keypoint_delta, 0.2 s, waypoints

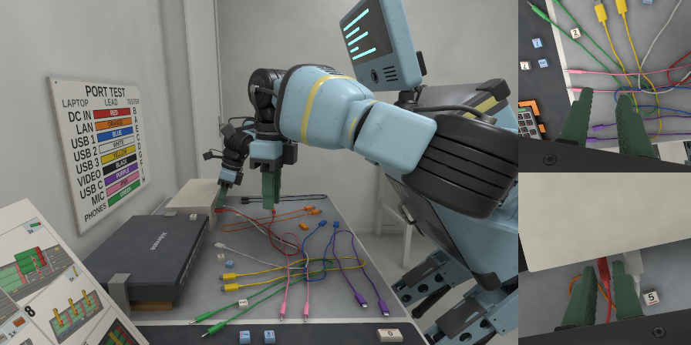R -134 324 890, -33 95 0, 2 1 100, 17. L 19 194 538, -3 100 1, 37 1 93, 25. Base. Camera 398, -1 25 97, 100 3 0

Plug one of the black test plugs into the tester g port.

R520490526500501486499501512 L500500500 B500500500
